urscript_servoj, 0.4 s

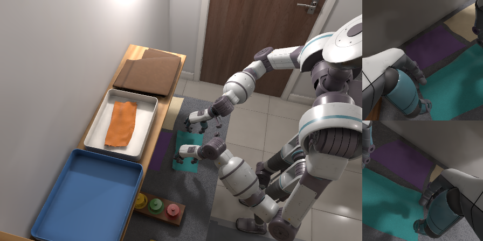R joints 35 40 -65 121 8 -79 71, 509 -64 79, 1 3 -100, 100 0 1, 37, tips 22 30 153, 30 87 155, 6 87 154. L joints 6 22 -23 122 3 -78 32, 512 129 80, 2 -3 -100, -100 0 -2, 36, tips 22 -30 153, 30 -86 154, 6 -86 155. Torso joints 569. Base. Camera 420 898 1522, 10 -57 -82, -97 -23 4
servoj([0.6186, 0.6963, -1.1281, 2.1087, 0.1467, -1.3863, 1.2308]) # right
rq_move(177) # right
set_thumb([0.022, 0.030, 0.153]) # right
set_index([0.030, 0.087, 0.155]) # right
set_middle([0.006, 0.087, 0.154]) # right
servoj([0.1032, 0.3827, -0.4034, 2.1359, 0.0474, -1.3618, 0.5598]) # left
rq_move(178) # left
set_thumb([0.022, -0.030, 0.153]) # left
set_index([0.030, -0.086, 0.154]) # left
set_middle([0.006, -0.086, 0.155]) # left
set_torso([0.569])
set_base([0.000, 0.000, 0.0000])

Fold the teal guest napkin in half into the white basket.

servoj([0.6048, 0.7154, -1.1558, 2.1006, 0.1309, -1.3298, 1.2211]) # right
set_thumb([0.022, 0.029, 0.154]) # right
set_middle([0.006, 0.087, 0.155]) # right
servoj([0.0509, 0.3660, -0.4103, 2.1427, -0.0183, -1.3458, 0.6012]) # left
rq_move(177) # left
